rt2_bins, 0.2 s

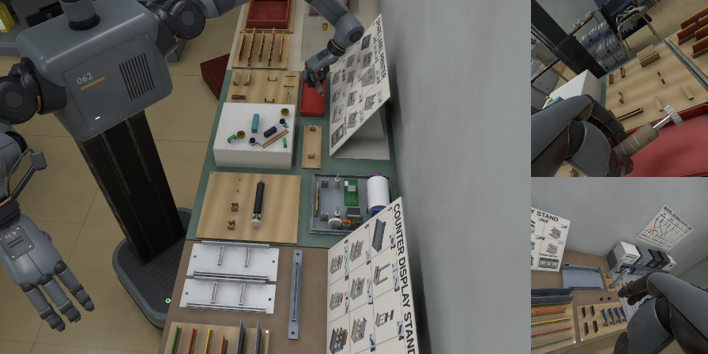R 539 -319 476, 0 0 -100, 100 0 0, 96, tips 17 -13 122, 29 106 123, 6 107 125, -18 107 121. L 130 666 84, 2 3 -100, 47 88 3, 17, tips 16 -30 124, 25 -63 125, 6 -63 125, -13 -42 57. Base. Camera 1017 -272 1125, -50 39 -77, 65 76 -5

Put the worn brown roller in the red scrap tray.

0 128 128 128 128 128 128 0 128 128 128 128 128 128 128 128 128 128 128 128 125 130 115 128 128 120 251 128 128 128 128 128 128 128 128 128 128 127 127 128 128 128
